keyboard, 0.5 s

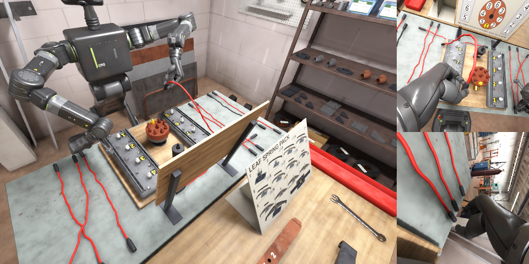R -535 715 610, -43 77 47, -74 0 -68, 17, tips 15 25 124, 15 70 126, 6 44 75, -10 40 67, -21 39 60. L -135 484 853, -62 66 -42, -78 -47 40, 2, tips 15 -35 124, 16 -60 126, 7 -45 63, -10 -43 56, -22 -41 51. Base. Camera 764, 3 68 73, 100 -5 0

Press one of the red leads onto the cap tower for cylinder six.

L> a18 f34 s80 k14 q4 l15 x2
